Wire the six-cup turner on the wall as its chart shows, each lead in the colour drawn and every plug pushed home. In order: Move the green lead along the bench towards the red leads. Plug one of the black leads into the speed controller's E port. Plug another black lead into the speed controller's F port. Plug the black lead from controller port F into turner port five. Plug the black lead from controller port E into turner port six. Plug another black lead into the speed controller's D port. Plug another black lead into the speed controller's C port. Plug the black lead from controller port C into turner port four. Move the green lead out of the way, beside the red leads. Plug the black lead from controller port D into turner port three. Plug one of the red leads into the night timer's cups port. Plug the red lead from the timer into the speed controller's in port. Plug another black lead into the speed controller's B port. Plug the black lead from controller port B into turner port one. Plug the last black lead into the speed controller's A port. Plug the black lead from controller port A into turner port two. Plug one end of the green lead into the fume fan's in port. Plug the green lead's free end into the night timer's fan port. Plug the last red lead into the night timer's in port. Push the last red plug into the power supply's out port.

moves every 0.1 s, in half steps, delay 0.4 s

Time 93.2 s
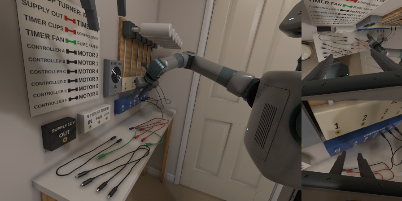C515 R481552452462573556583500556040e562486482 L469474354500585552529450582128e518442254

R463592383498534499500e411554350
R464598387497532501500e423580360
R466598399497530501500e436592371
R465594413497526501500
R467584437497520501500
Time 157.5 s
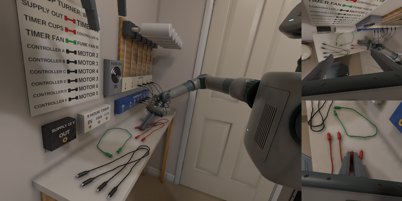C515 R496598444449571452431500573011e604520507 L469474355500585552529450582128e518442254

R492410487501542498500e503460499
R483414475501544498500e488486498
R474418465500546500500e463508491
R462426452500552500500e433524487
R448434437499558502500
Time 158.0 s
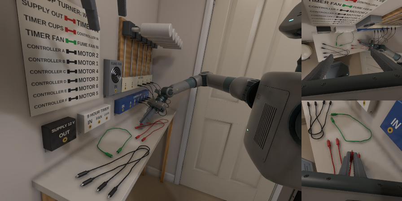C515 R495585444443571459442500581011e607512508 L469474355500585552529450581128e518442254

R437448420499564502500
R427466406501568503500e307500421
R424484398501568503500e292500394
R423494394501568503500e288502367
R425502405501562503500e311494356
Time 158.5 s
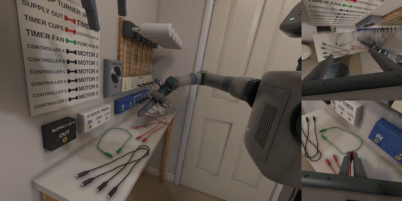C515 R489571437434572479470500595011e598513506 L469474355500585552529450582128e518442254

R425512424501552503500e348494365
R428520453502538501500e396500397
R434524483500522500500e442512437
R451520502e473514469 Le495502507
R471512509
